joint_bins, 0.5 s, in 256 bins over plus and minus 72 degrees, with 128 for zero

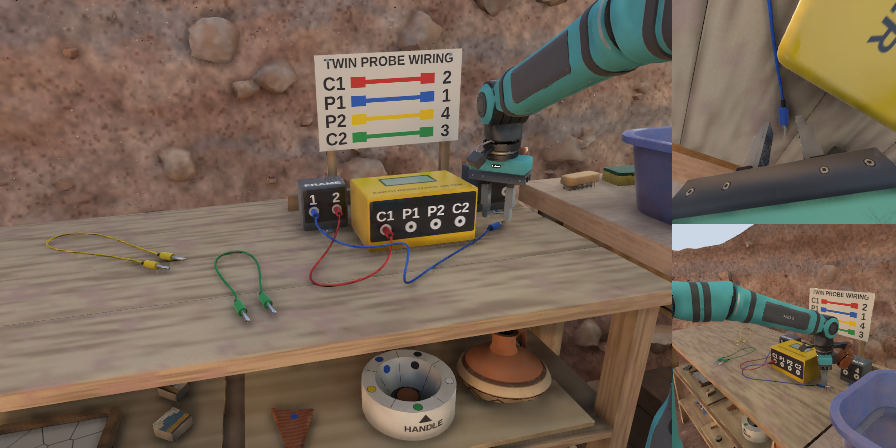R joints -8 -1 110 -2 68 40, 638 77 37, 5 -3 -100, 52 85 0, 33. Camera -267 306 355, 93 11 -35, 10 -99 -5

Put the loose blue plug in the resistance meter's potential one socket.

128 129 131 130 126 138 77
